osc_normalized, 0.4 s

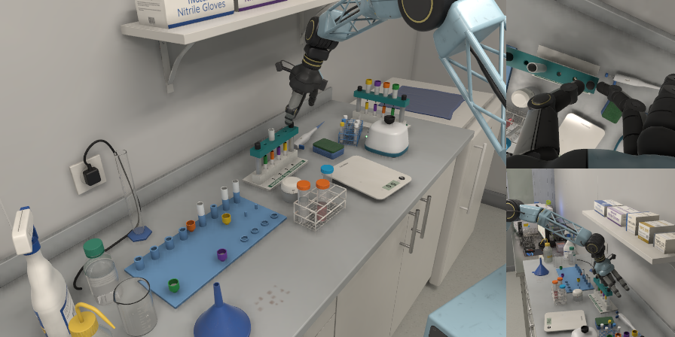R 911 -20 1071, 27 21 -94, 60 -80 0, 21, tips 0 -23 176, 30 124 157, 0 21 178, -30 123 158. Base. Camera -106 710 1592, 76 -43 -50, -52 -85 -5

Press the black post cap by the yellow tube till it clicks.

[0.001, 0.001, -0.012, 0.000, 0.000, 0.000, 0.94, 0.000, 0.034, 0.000, 0.000, 0.000, 0.000, 0.000, -0.035, 0.000, 0.000, 0.000, 0.000, 0.000, 0.000, 0.000]
